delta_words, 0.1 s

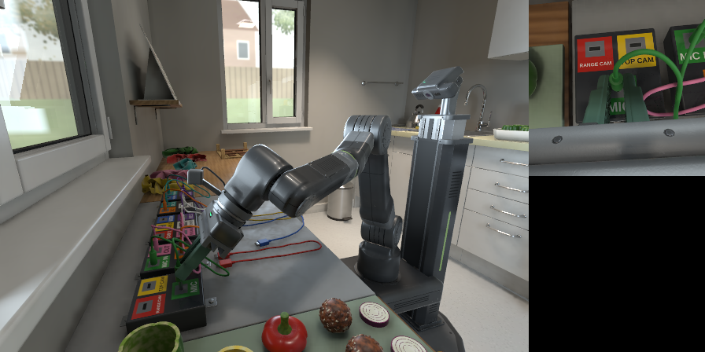R -147 270 402, -65 74 -18, -28 0 96, 13. Base. Camera 1103, 0 25 97, 100 2 0

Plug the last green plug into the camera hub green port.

R right 1 down 7 tipaway 0 close 12 B500500500
